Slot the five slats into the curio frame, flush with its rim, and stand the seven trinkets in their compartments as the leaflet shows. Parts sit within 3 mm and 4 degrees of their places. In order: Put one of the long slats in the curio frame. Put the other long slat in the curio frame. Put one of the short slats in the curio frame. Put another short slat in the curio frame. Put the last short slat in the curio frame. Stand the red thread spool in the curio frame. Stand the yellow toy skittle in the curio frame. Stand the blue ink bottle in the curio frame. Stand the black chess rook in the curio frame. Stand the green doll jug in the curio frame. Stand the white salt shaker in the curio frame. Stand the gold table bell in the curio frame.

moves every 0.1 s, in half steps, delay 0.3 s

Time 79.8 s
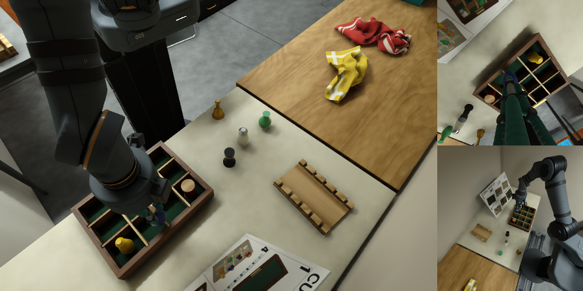C557 R460636296501600500428501430018e458518335

R500504500
hold
hold
hold
R501518502
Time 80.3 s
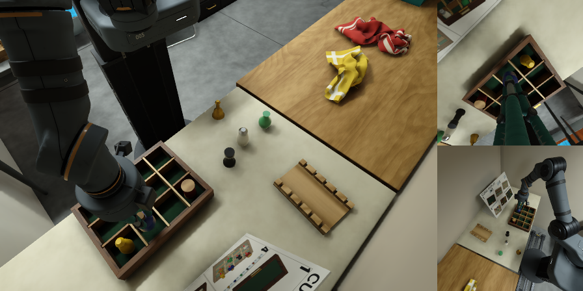C557 R455640295500600500428500430018e454521333

R501536502
R500544500
R500540500
R500532500
R500522500
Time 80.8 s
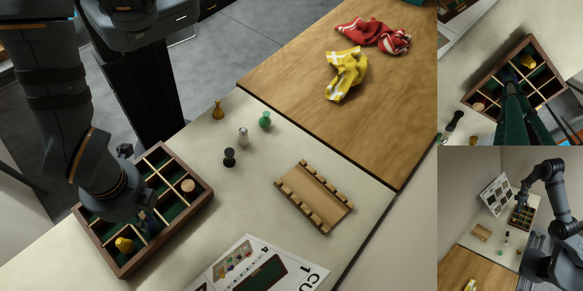C557 R455644295500600500428500431018e454523331

R500510500
hold
hold
R500502500500500500528
hold
